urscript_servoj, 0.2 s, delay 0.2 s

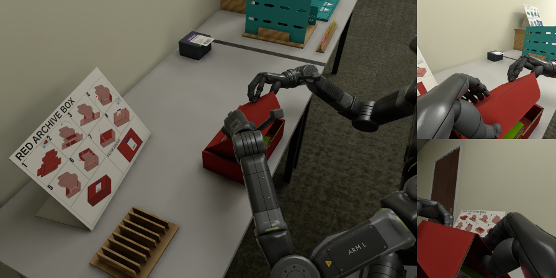R joints 37 23 -11 106 81 -45 -6, 566 -73 938, 25 84 -47, 67 20 71, 2, tips 15 29 123, 22 46 124, 3 45 125, -12 48 120, -27 49 109. L joints 72 50 -51 110 87 -48 34, 526 75 951, -8 -66 -75, -88 40 -26, 55, tips 17 -11 124, 21 -81 126, 4 -82 125, -13 -82 121, -27 -84 109. Torso joints 176. Base. Camera 255 804 1647, 35 -63 -69, -89 -46 -3
servoj([0.6414, 0.3945, -0.1995, 1.8577, 1.4093, -0.7767, -0.1081]) # right
rq_move(251) # right
set_thumb([0.015, 0.029, 0.123]) # right
set_index([0.022, 0.046, 0.124]) # right
set_middle([0.003, 0.045, 0.125]) # right
set_ring([-0.012, 0.048, 0.120]) # right
set_little([-0.027, 0.049, 0.109]) # right
servoj([1.2615, 0.8680, -0.8887, 1.9115, 1.5162, -0.8398, 0.5954]) # left
rq_move(108) # left
set_thumb([0.017, -0.011, 0.124]) # left
set_index([0.021, -0.081, 0.126]) # left
set_middle([0.004, -0.082, 0.125]) # left
set_ring([-0.013, -0.082, 0.121]) # left
set_little([-0.027, -0.084, 0.109]) # left
set_torso([0.176])
set_base([0.000, 0.000, 0.0000])

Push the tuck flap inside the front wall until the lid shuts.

servoj([0.6410, 0.4018, -0.1938, 1.8635, 1.4180, -0.7823, -0.1079]) # right
rq_move(249) # right
set_thumb([0.015, 0.027, 0.124]) # right
set_index([0.022, 0.047, 0.125]) # right
set_middle([0.004, 0.046, 0.125]) # right
set_ring([-0.012, 0.049, 0.120]) # right
set_little([-0.027, 0.050, 0.109]) # right
servoj([1.2588, 0.8695, -0.8888, 1.9126, 1.5141, -0.8366, 0.5942]) # left
rq_move(111) # left
set_thumb([0.013, -0.013, 0.124]) # left
set_middle([0.004, -0.081, 0.125]) # left
set_little([-0.028, -0.085, 0.109]) # left
set_base([0.000, 0.000, 0.0003])
